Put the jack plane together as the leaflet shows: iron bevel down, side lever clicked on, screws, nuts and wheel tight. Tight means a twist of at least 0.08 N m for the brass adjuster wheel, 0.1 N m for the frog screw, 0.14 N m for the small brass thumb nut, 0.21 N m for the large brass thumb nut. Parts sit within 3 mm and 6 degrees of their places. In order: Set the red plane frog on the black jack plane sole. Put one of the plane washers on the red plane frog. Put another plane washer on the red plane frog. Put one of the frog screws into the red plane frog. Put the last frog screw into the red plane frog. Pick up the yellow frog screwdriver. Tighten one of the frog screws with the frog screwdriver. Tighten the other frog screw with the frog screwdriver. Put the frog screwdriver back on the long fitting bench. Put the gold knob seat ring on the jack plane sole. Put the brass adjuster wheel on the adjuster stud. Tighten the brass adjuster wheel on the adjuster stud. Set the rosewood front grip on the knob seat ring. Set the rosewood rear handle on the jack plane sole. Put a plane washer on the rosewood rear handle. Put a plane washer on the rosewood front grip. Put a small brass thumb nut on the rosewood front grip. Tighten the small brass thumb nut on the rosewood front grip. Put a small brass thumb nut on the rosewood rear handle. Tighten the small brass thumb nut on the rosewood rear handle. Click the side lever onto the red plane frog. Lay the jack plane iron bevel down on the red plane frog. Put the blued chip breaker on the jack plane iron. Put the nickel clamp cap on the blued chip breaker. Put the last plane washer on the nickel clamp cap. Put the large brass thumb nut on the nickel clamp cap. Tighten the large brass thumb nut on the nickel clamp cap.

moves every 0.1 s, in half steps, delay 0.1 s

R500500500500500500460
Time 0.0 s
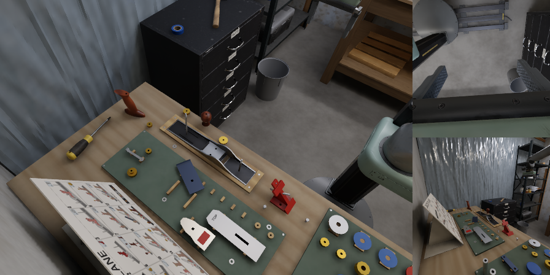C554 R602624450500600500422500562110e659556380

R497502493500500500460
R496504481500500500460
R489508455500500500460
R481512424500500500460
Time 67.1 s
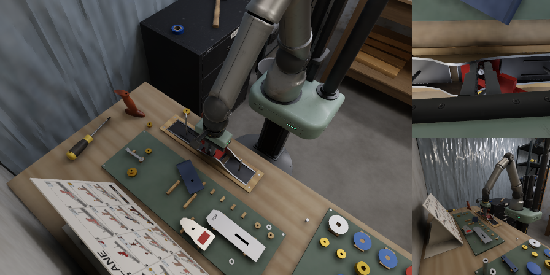C554 R510695376496600503417495556009e552565415

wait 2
R500502500
R500506500
R500508500
R500506498
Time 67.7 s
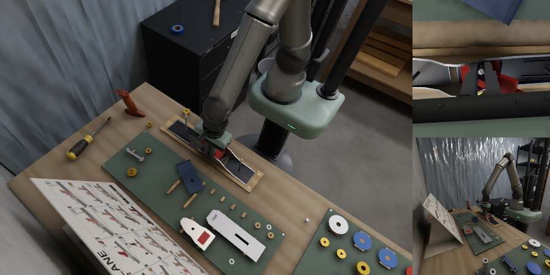C554 R510696376496600503417495556009e551566415

R500504500500500498500
hold
hold
R500500498
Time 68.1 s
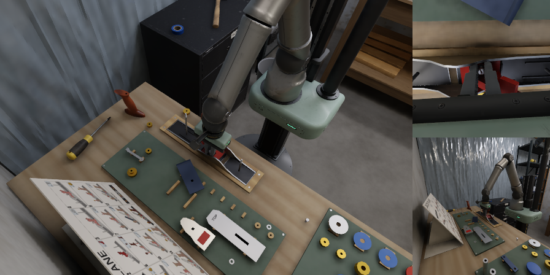C554 R510697376496600503417495556009e550566414

R500500498500500500514
R500500500498500500504
hold
R500502500
R500502500500500500500
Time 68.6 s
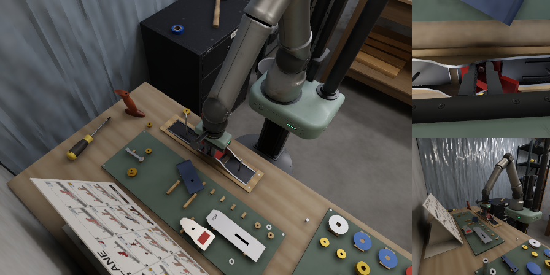C554 R510696376496600502417496556013e551566414

hold
hold
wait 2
R500484500
R500466500
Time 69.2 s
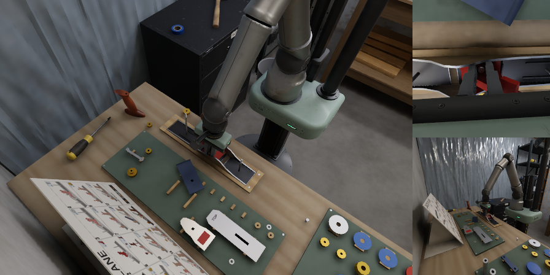C554 R510697376496600502417496556013e550566414

R502456500
R502454498
R503450497
R505444495500500500503
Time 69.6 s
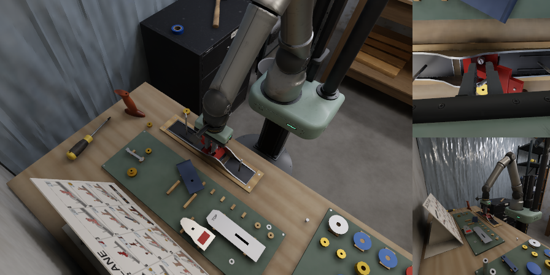C554 R511688375496600502417496556013e555563419

R522444484
R542450468500502498500
R562474452
R576498443500502500500
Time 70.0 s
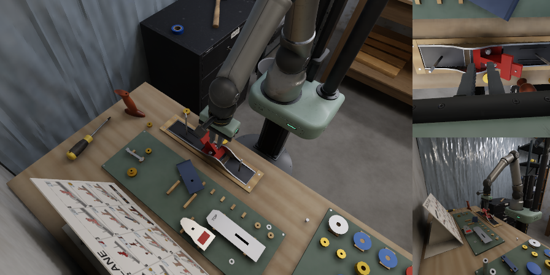C554 R516676372497600502418496557016e562559424

R583508438500502500500
R583510438498502498500
R581510436498502498500
R581508438498504498500
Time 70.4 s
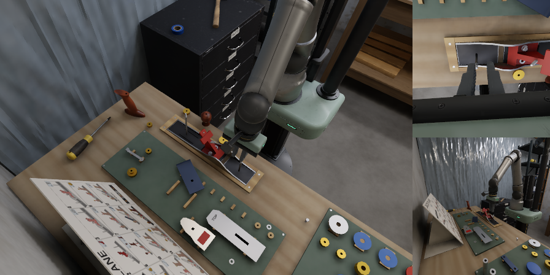C554 R533676358497600502419497558016e566560420

R583508438
R581508438498502498500
R583508436
R583508438498502500500
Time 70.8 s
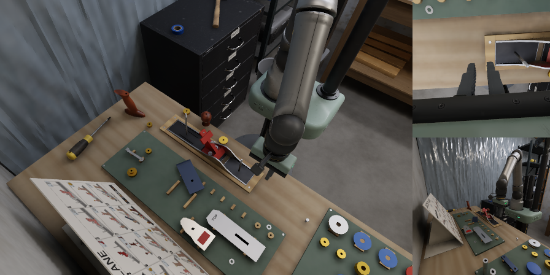C554 R552678344498600501420498560016e568562412

R581508438498504500500
R581508438498502498500
R583510436498502498500
R579514439
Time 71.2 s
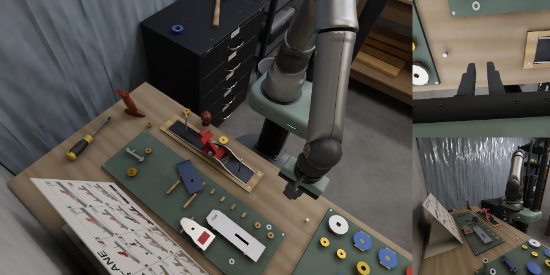C554 R570680330499600501421499561016e573567402

R559532455
R535548473498502498500
R515542487
R503526497
